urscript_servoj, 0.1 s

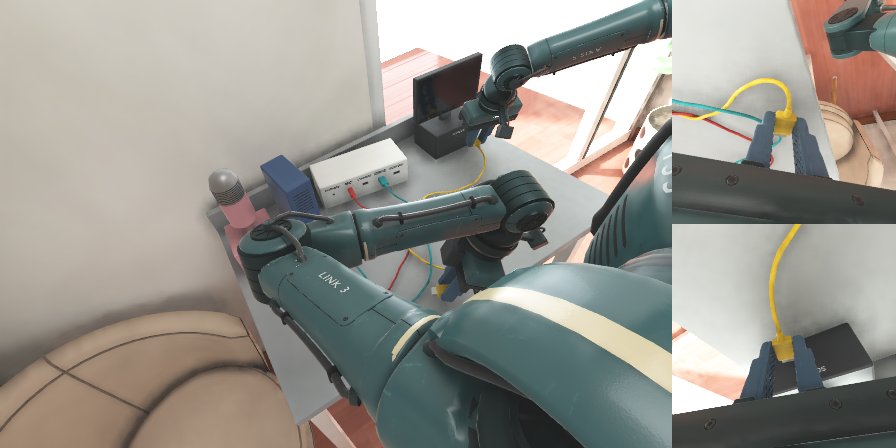R joints 89 47 -106 97 -113 67 -105, 543 -259 58, 33 -10 -94, 32 95 1, 20. L joints 73 15 -100 125 64 -108 166, 286 65 44, 18 29 -94, -83 56 1, 20. Torso joints 335. Base. Camera 74 303 561, 65 -22 -73, -49 -85 -18
servoj([1.5453, 0.8272, -1.8436, 1.6854, -1.9743, 1.1626, -1.8267]) # right
rq_move(209) # right
servoj([1.2659, 0.2634, -1.7388, 2.1780, 1.1182, -1.8849, 2.9041]) # left
rq_move(209) # left
set_torso([0.335])
set_base([0.000, 0.000, 0.0000])

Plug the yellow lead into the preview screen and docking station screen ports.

servoj([1.5349, 0.8338, -1.8473, 1.6862, -1.9723, 1.0974, -1.9690]) # right
rq_move(255) # right
servoj([1.3022, 0.1844, -1.7382, 2.0966, 1.1065, -1.8401, 2.7418]) # left
rq_move(255) # left
set_torso([0.336])
set_base([0.000, 0.000, -0.0001])
